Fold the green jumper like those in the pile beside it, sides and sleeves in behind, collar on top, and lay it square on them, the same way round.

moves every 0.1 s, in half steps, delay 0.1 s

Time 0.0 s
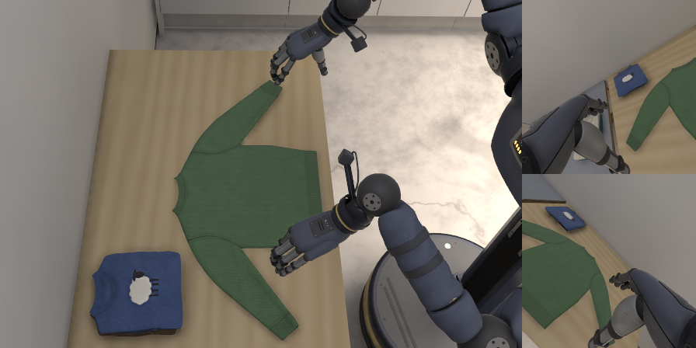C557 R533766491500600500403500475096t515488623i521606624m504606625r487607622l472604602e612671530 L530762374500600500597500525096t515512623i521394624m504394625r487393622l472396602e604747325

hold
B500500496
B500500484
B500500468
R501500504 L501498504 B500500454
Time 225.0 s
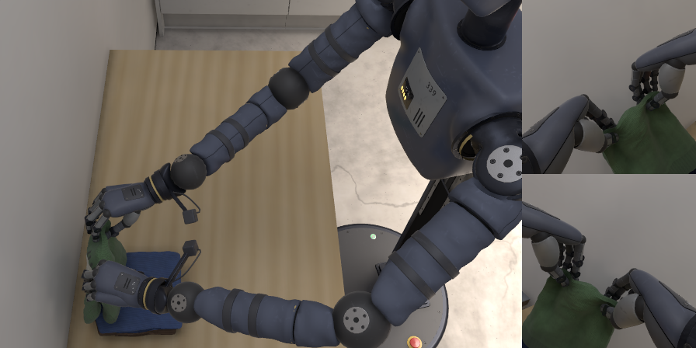C557 R429779388448579468423440476005t517540623i521560625m504560625r487554622l472556609e526756471 L431779365445579527579560484003t515465626i521447626m504446627r487452621l472451610e549732328

R517512501 L519514500
R519512500 L520514501
R520512501 L520512501
R520514501 L518514502499500503500
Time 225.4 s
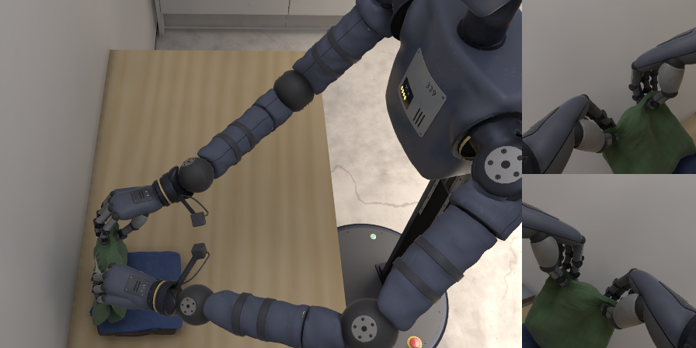C557 R433782388448579468423440476005t517540623i521560625m504560625r487554622l472556609e529759472 L435782365445579527579560484003t515465626i521447626m504446627r487452621l472451610e553735326

R518514502499500503500 L517514501
R517516501 L517516501
R517516501 L516514499
R517516501 L517516501
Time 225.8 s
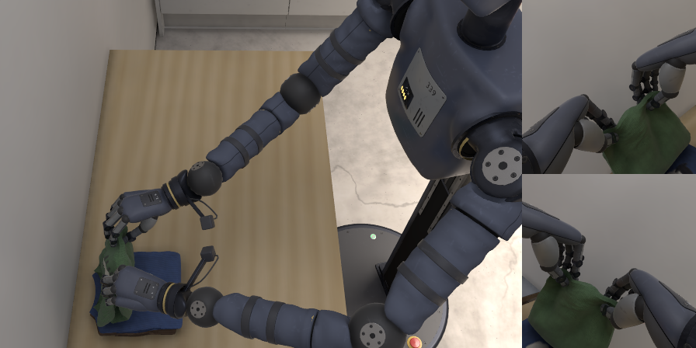C557 R437785389447579468424439476005t517540623i521560625m504560625r487554622l472556609e533762472 L438785365444579526578561484003t515465626i521447626m504446627r487452621l472451610e557740326

R517516501 L517516501501500502500
R514516500501500502500 L516516502
R514518500 L516518502
R516518502 L516518502498500501500
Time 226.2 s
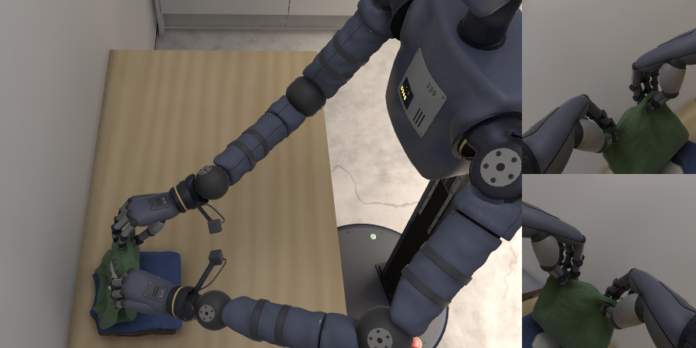C557 R440789389447578468425439476005t517540623i521560625m504560625r487554622l472556609e536764472 L442789365444578527578561484003t515465626i521447626m504446627r487452621l472451610e560744327

R516518502498500501500 L514516500
R513514501 L513516501
R510514501 L510514501501500502500
R508510502501500502500 L508512502
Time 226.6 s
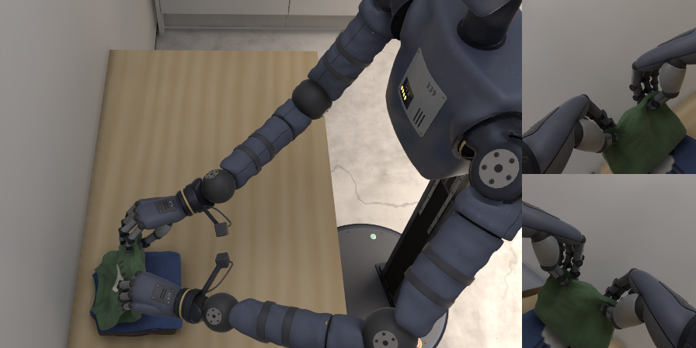C557 R443792389446578467425438476005t517540623i521560625m504560625r487554622l472556609e540766472 L445793365443578526577562484003t515465626i521447626m504446627r487452621l472451610e563747328

R506506501 L506506501
L503504501
R502502499
hold
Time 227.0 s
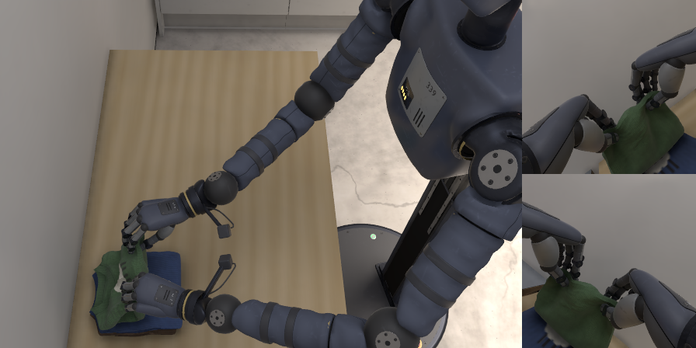C557 R444793389446578468425438476005t517540623i521560625m504560625r487554622l472556609e541766471 L445794366443578526577562484003t515465626i521447626m504446627r487452621l472451610e564748328

hold
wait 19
R498496501 L498496501
R494494502 L496492501
R490490499 L490488499
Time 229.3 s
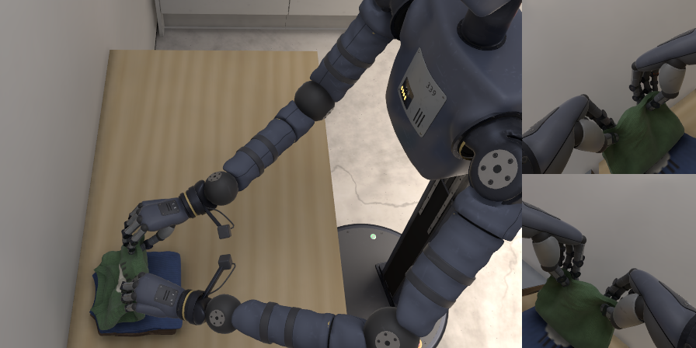C557 R443793389446578468425438476005t517540623i521560625m504560625r487554622l472556609e540766471 L445793366443578526577562484003t515465626i521447626m504446627r487452621l472451610e564748328

R487486499 L487488499
R486484500 L486484500
R484482501 L484480501
R484482501 L483480499498500501500
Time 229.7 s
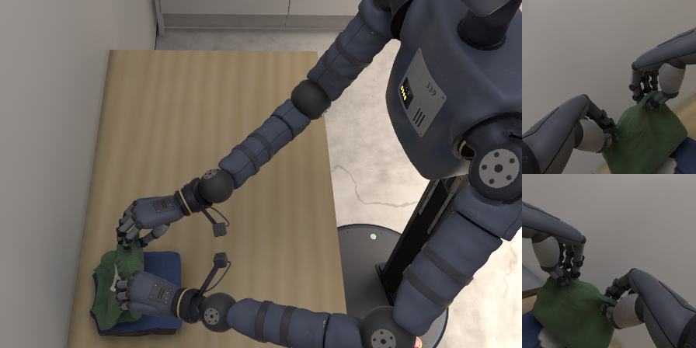C557 R441790389446578468425438476005t517540623i521560625m504560625r487554622l472556609e537764471 L442790365443578526577562484003t515465626i521447626m504446627r487452621l472451610e560745327

R481480500e478488503 L483480499
R481480500e479488502 L483480499
R481480500e483488499 L483480499
R483480499e483488499 L483480499501500502500
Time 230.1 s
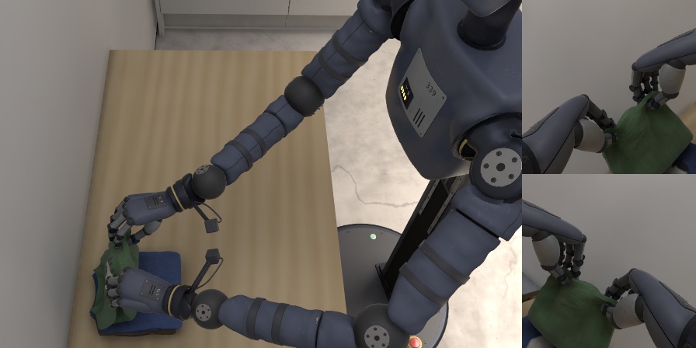C557 R436786389446578468425438476005t517540623i521560625m504560625r487554622l472556609e533762471 L438786365443578526577562484003t515465626i521447626m504446627r487452621l472451610e557741327

R483480499e483488499 L484480498
R486480500e484488498 L484478498
R486480500e484488498 L483478499
R483480499e483488499 L484480501
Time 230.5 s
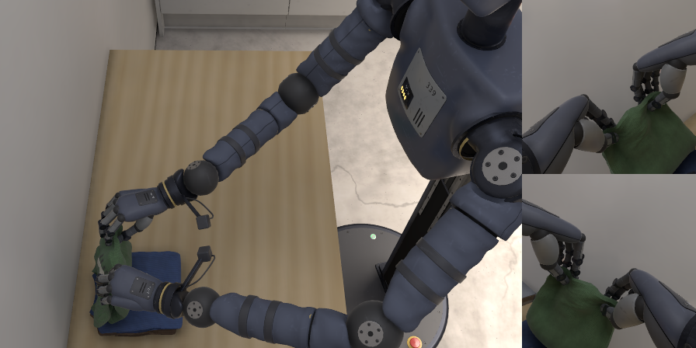C557 R433782389446578468425438476005t517540623i521560625m504560625r487554622l472556609e530759471 L434781365442577526576563484003t515465626i521447626m504446627r487452621l472451610e553738328

R481480500e483488497 L483482499
R480480499e483486497 L480482499
R482482498e483486497 L480482499
R480482499e485486495 L480482499
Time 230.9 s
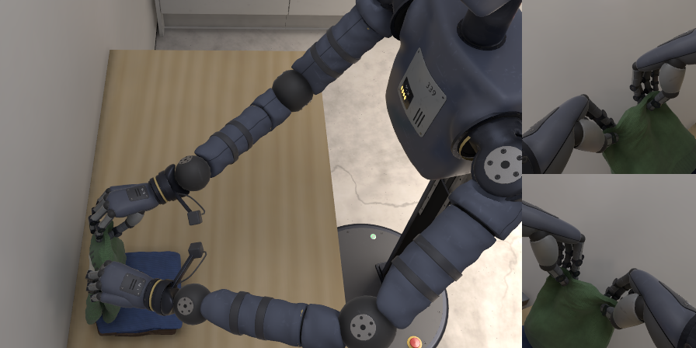C557 R429778388446578468425438476005t517540623i521560625m504560625r487554622l472556609e526756470 L430777365442577526576563484003t515465626i521447626m504446627r487452621l472451610e549734328

R480484499e484484494 L481482500
R480486499e484484494 L480486499
R478490500e486484493 L477490498
R476492499e485484488 L476496499
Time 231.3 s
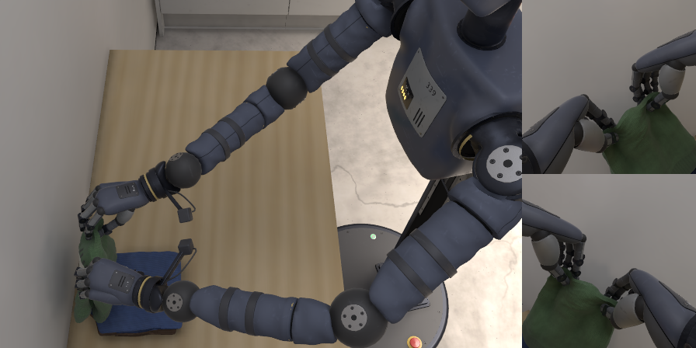C557 R424775388446578468425438476005t517540623i521560625m504560625r487554622l472556609e522753469 L426774364442577526576563484003t515465626i521447626m504446627r487452621l472451610e545730331

R476498499e487484487 L476498499
R477500501e488484486 L477500498
R481500500e490486488 L480498499
R486498500e492490491 L487498502
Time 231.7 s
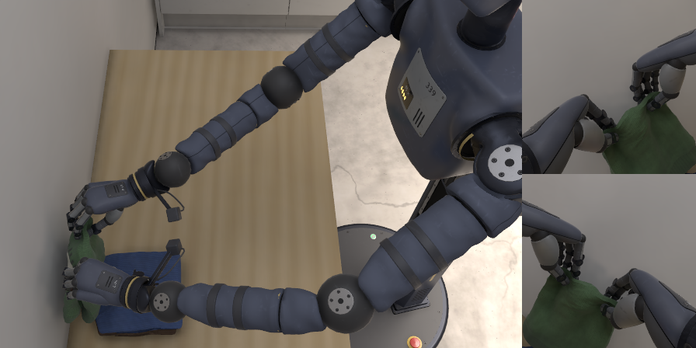C557 R419774388446578468425438476005t517540623i521560625m504560625r487554622l472556609e520749466 L420774364442577526576563484003t515465626i521447626m504446627r487452621l472451610e540728337

R490498499e494492492 L490498499
Re498496497
hold
hold
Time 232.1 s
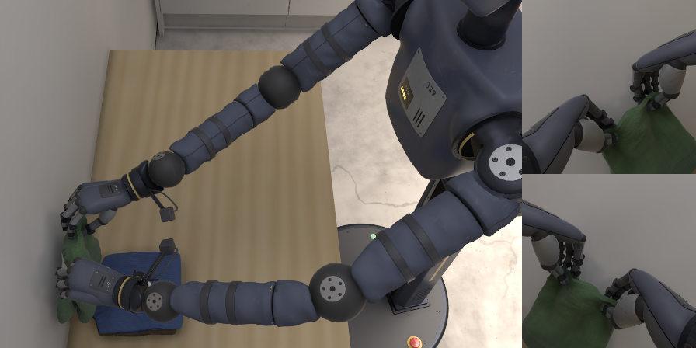C557 R417774388446578468425438476005t517540623i521560625m504560625r487554622l472556609e519748465 L418774364442577526576563484003t515465626i521447626m504446627r487452621l472451610e539727339

hold
hold
hold
hold
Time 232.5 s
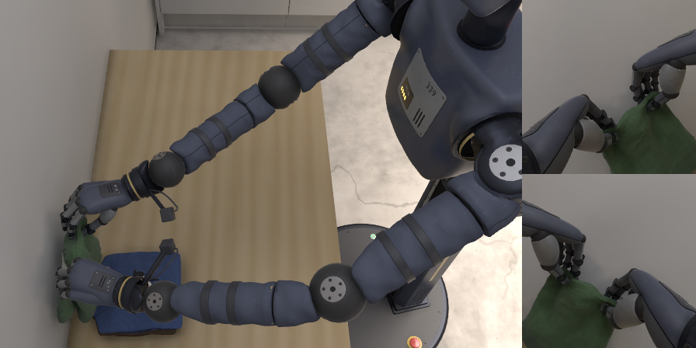C557 R417774388446578468425438476005t517540623i521560625m504560625r487554622l472556609e519748465 L418774364442577526576563484003t515465626i521447626m504446627r487452621l472451610e539727339

hold
hold
hold
hold
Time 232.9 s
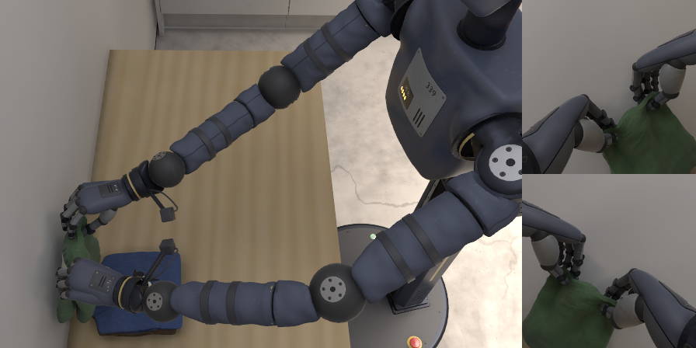C557 R417774388446578468425438476005t517540623i521560625m504560625r487554622l472556609e519748465 L418774364442577526576563484003t515465626i521447626m504446627r487452621l472451610e539727339

hold
hold
hold
hold
hold
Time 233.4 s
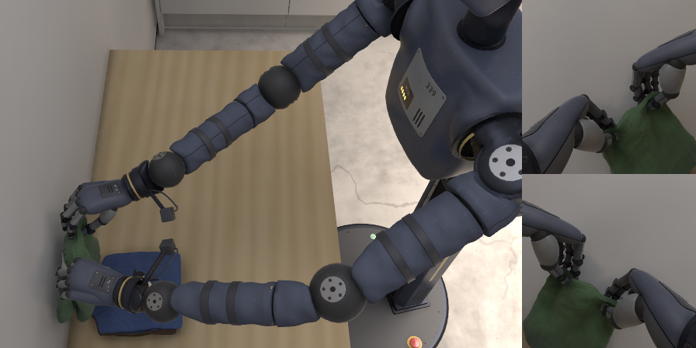C557 R417774388446578468425438476005t517540623i521560625m504560625r487554622l472556609e519748465 L418774364442577526576563484003t515465626i521447626m504446627r487452621l472451610e539727339

hold
hold
hold
hold
hold
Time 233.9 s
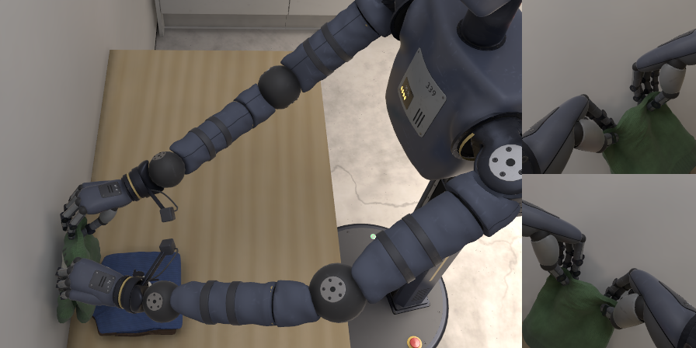C557 R417774388446578468425438476005t517540623i521560625m504560625r487554622l472556609e519748465 L418774364442577526576563484003t515465626i521447626m504446627r487452621l472451610e539727339

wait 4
R500502500 L500502500
R500506500 L501506502
R503510501498502501500 L503512501
R503514501 L503514501
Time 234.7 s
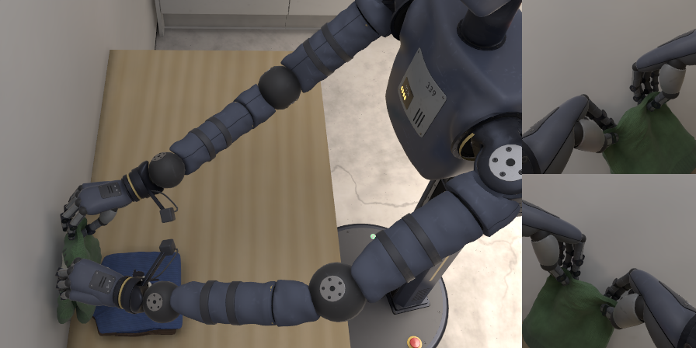C557 R417775388446577468426438476005t517540623i521560625m504560625r487554622l472556609e520749464 L419775364442577526576563484003t515465626i521447626m504446627r487452621l472451610e539728339

R504518499 L504516499
R506520498e501500502 L504520499
R507520500e501500504 L507522500
R507520503e502502503 L508520502
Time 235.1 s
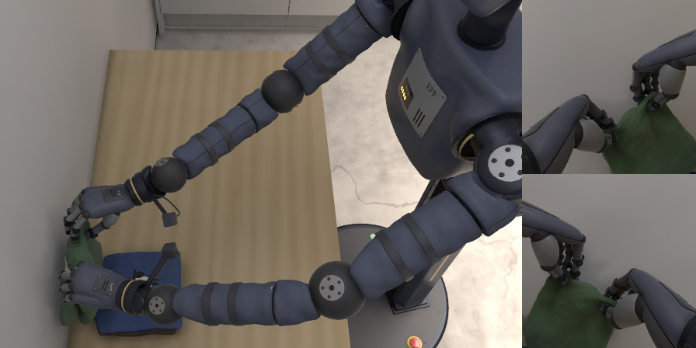C557 R418779387445577468426437477005t517540623i521560625m504560625r487554622l472556609e520749464 L419779364442577526576563484003t515465626i521447626m504446627r487452621l472451610e539731341

R510520501e504506502 L510518501
R512518500e505508504 L512518500499502498500
R514516500e504508507 L513516498
R516514502e507508510 L514514500500500500500
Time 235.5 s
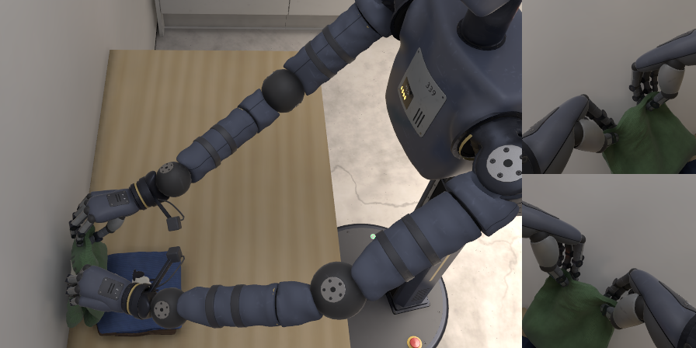C557 R420783387445577468426437477005t517540623i521560625m504560625r487554622l472556609e522751465 L422783364443578526577562483003t515465626i521447626m504446627r487452621l472451610e541733341

R517514503 L518514502
R518514502 L518514502
R517512501 L517512501
R517512501 L519512500
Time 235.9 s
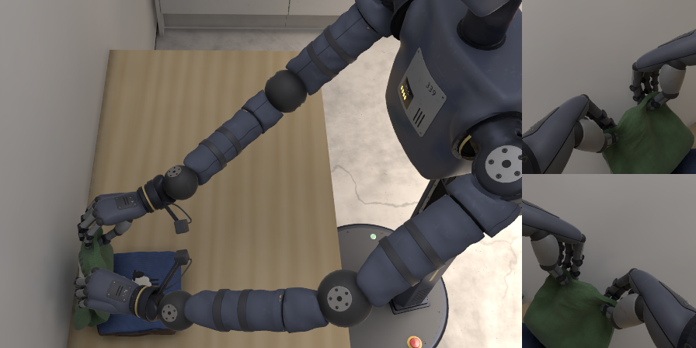C557 R424786388445577468426437477005t517540623i521560625m504560625r487554622l472556609e524754466 L425787364443578526577562484003t515465626i521447626m504446627r487452621l472451610e544736339

R517512501 L519512500
R519512500 L517514501
R520514501 L517512501
R518512502 L519512500
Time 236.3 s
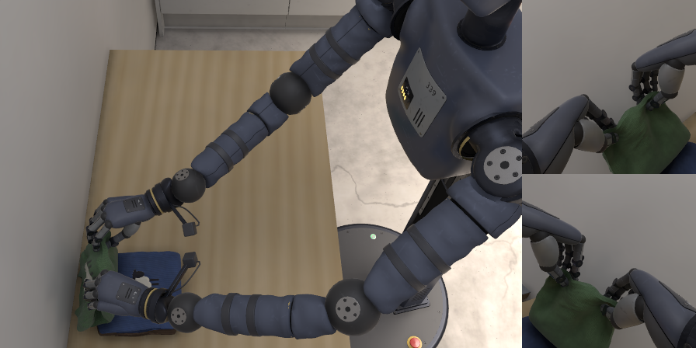C557 R427789388445577468425437477005t517540623i521560625m504560625r487554622l472556609e527756467 L429789364443578526577562484003t515465626i521447626m504446627r487452621l472451610e548739336

R517512501 L518512502
R517512501 L518512502
R519512500 L519512500
R520512501 L519512500
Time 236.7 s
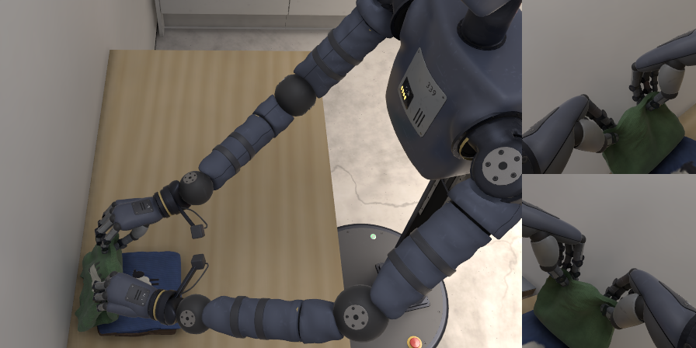C557 R431792388445577468426437477005t517540623i521560625m504560625r487554622l472556609e530759468 L433792365443578526577562484003t515465626i521447626m504446627r487452621l472451610e552743334

R517512501 L518512502
R517514501 L518514502
R517514501 L517514501
R517512501 L517512501
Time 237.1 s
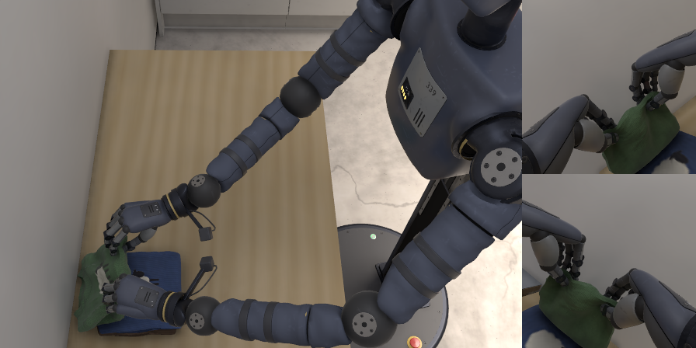C557 R435795388445577468426437477005t517540623i521560625m504560625r487554622l472556609e533761469 L437795365443578526577562484003t515465626i521447626m504446627r487452621l472451610e556746333

R517514501501500502500 L517514501
R517514501 L517514501499500503500
R517514501e509508506 L517514501
R517514501e507506507 L516514502
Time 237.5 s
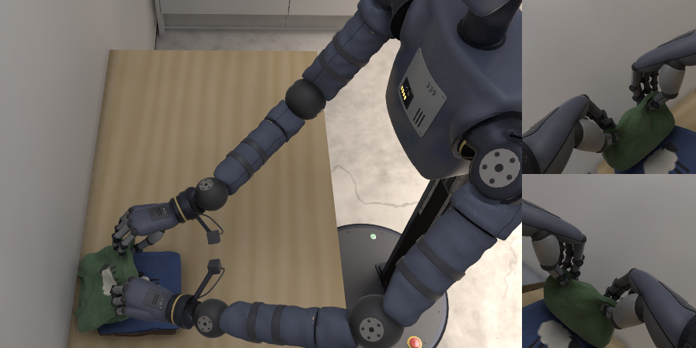C557 R439798388444577468426437477005t517540623i521560625m504560625r487554622l472556609e536763470 L441798365442577526576563484003t515465626i521447626m504446627r487452621l472451610e559749333

R516514502 L516514502
R517514501 L517514501
R517516501 L517514501
R517514501498500501500 L517514501501500502500
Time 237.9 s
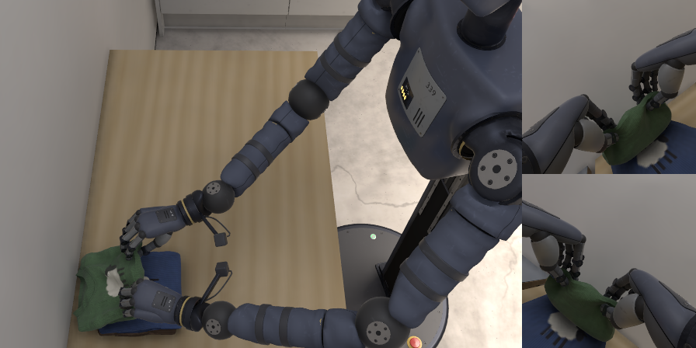C557 R442801389444577468426437477005t517540623i521560625m504560625r487554622l472556609e538765470 L444801365442577526576563483003t515465626i521447626m504446627r487452621l472451610e563751333

R517514501499500503500 L517516501
R517516501 L516516502
R514516500 L516514502
R514516500 L516514502499500503500
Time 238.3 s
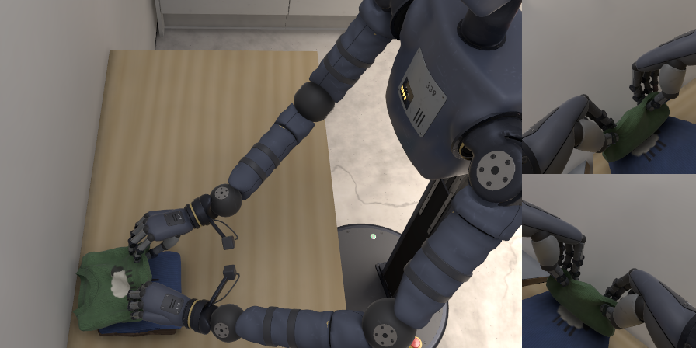C557 R446805389443576468427436477005t517540623i521560625m504560625r487554622l472556609e541766470 L448805365441576526575564484003t515465626i521447626m504446627r487452621l472451610e566754334

R517516501 L516516499
R517516501499500503500 L517516501
R513512501 L514514500
R511512502 L510512501
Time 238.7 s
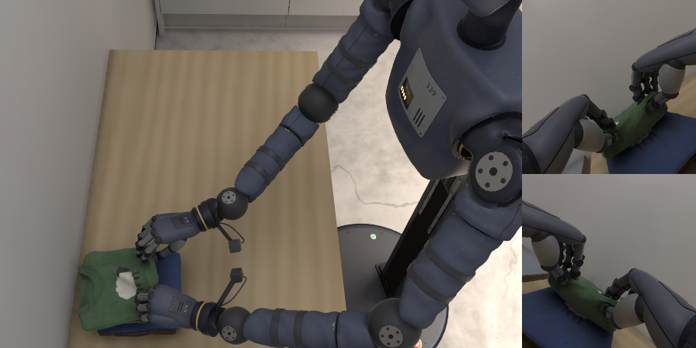C557 R449808389443575468428435477005t517540623i521560625m504560625r487554622l472556609e544768471 L451808365440576526575564484003t515465626i521447626m504446627r487452621l472451610e569757335

R508510502 L508510502
R506508501 L507506503
L503502501
hold
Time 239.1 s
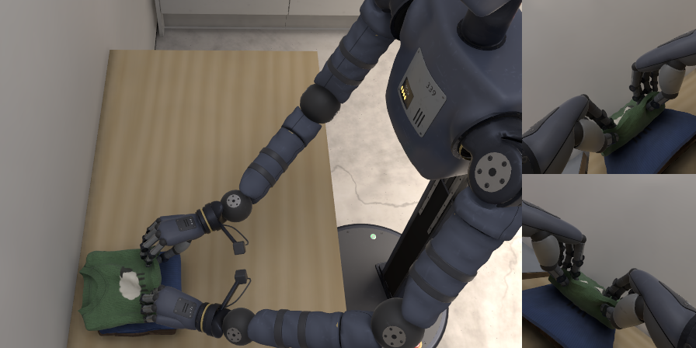C557 R451810389443575468428435477005t517540623i521560625m504560625r487554622l472556609e544768471 L453810366440576526575564484003t515465626i521447626m504446627r487452621l472451610e570758336

hold
hold
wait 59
R503502501 L503502501499500503500
R506504501 L506502501
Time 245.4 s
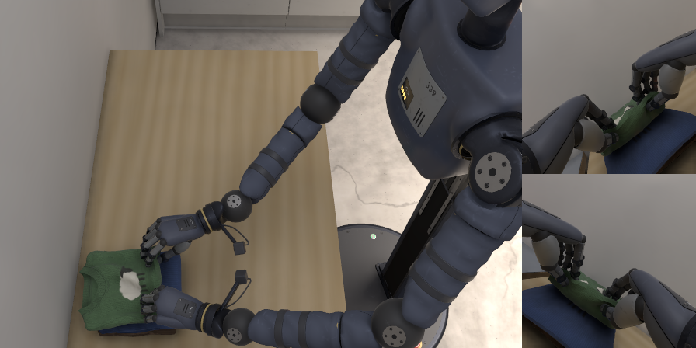C557 R451810389442575468428435477005t517540623i521560625m504560625r487554622l472556609e544768471 L453810365440576526574565484003t515465626i521447626m504446627r487452621l472451610e570758336

R507506503501500502500 L508506502
R508504502 L507506500
R510508501 L510508501501500502500
R512508500 L510508501
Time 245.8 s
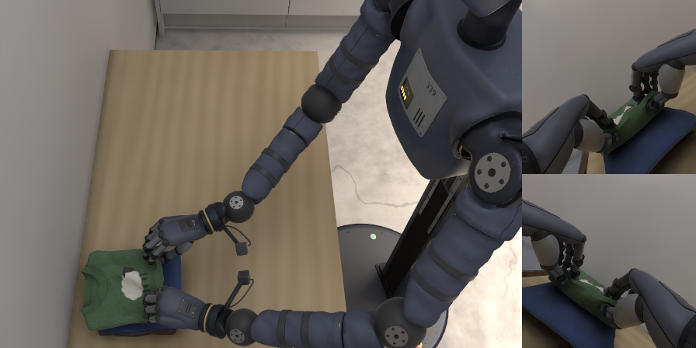C557 R452811389442575468428434477005t517540623i521560625m504560625r487554622l472556609e545769471 L454811366439575526574565483003t515465626i521447626m504446627r487452621l472451610e572759337

R513508501499498503500 L513510501499500503500
R513508501 L513510501
R513510501 L513510501499500503500
R513508501501500502500 L513508501
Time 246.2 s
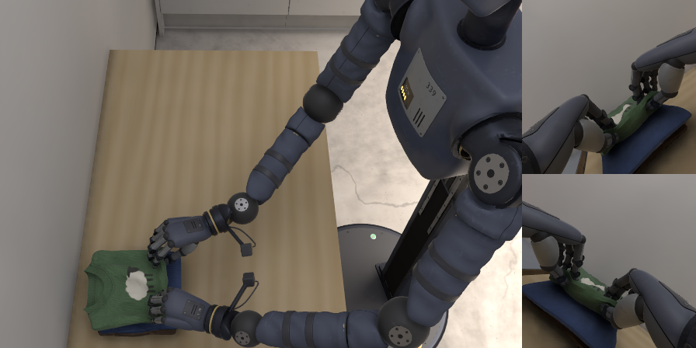C557 R455813389441574467429433476005t517540623i521560625m504560625r487554622l472556609e547769472 L457813366438574526573567483003t515464626i521447626m504446627r487452621l472451610e574761338

R513508501 L513508501501500502500
R510506501499500503500 L510504501
R507504500 L507504500
R506502501 L506504501
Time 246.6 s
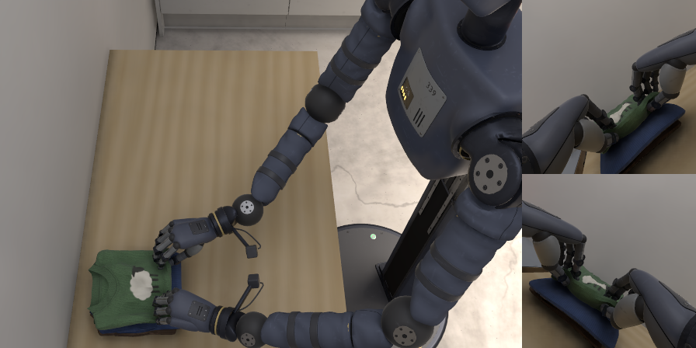C557 R457815390440573468430432476005t517540623i521560625m504560625r487554622l472556609e547770473 L459815366437573526572568484003t515464626i521447626m504446627r487452621l472451610e576762339

hold
hold
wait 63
R503500501 L504500499
R504500499
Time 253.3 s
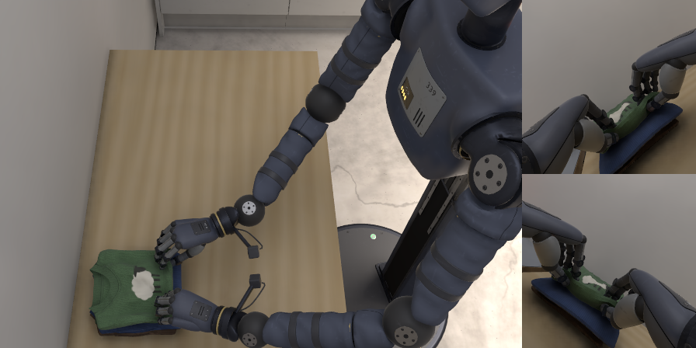C557 R458815390440573468430432476005t517540623i521560625m504560625r487554622l472556609e548770473 L459815366437573526572568484003t515464626i521447626m504446627r487452621l472451610e577762338

R504500499 L504500499
R504500499 L504498499
R506502501 L506500498500498500500
R506502501499502498500 L504500499
